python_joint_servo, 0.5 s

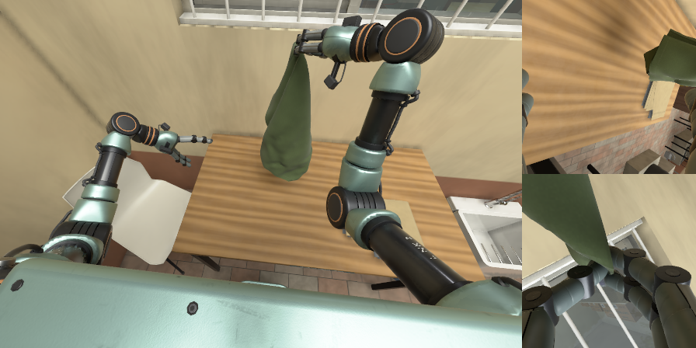R joints 46 -10 107 32 -92 -81, 649 -37 621, 67 66 -34, -49 73 47, 0, tips 0 -10 146, 12 3 147, -12 3 147. L joints 20 34 87 75 -88 111, 564 296 290, 28 -65 -71, 19 -69 70, 126, tips 0 75 145, 12 -74 147, -12 -74 147. Torso joints 881. Base. Camera 126 9 831, 56 6 -83, 10 -99 0
right.servo_j([0.811, -0.173, 1.867, 0.558, -1.605, -1.407])
right.gripper.move(0.000)
right.move_thumb(0.000, -0.010, 0.146)
right.move_index(0.012, 0.003, 0.147)
right.move_middle(-0.012, 0.003, 0.147)
left.servo_j([0.341, 0.600, 1.511, 1.306, -1.528, 1.936])
left.gripper.move(0.126)
left.move_thumb(0.000, 0.075, 0.145)
left.move_index(0.012, -0.074, 0.147)
left.move_middle(-0.012, -0.074, 0.147)
torso.move(0.881)
base.move(0.000, 0.000, 0.000)

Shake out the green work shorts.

right.servo_j([0.812, -0.172, 1.868, 0.558, -1.606, -1.406])
right.move_thumb(0.000, 0.014, 0.132)
right.move_index(0.012, -0.017, 0.137)
right.move_middle(-0.012, -0.017, 0.137)
left.servo_j([0.385, 0.610, 1.346, 1.587, -1.358, 1.882])
